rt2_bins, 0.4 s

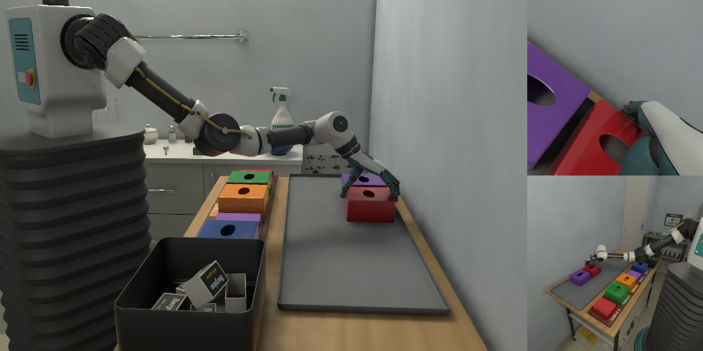R 568 -548 56, 0 0 -100, 65 -76 1, 96, tips 15 -23 117, 21 114 119, 4 113 121, -13 112 119, -28 108 99. Base. Camera -548 -1254 486, 68 68 -28, 71 -71 -1

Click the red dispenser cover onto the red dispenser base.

0 128 128 147 128 128 128 0 128 144 132 128 117 133 129 119 132 129 125 129 128 124 130 128 128 128
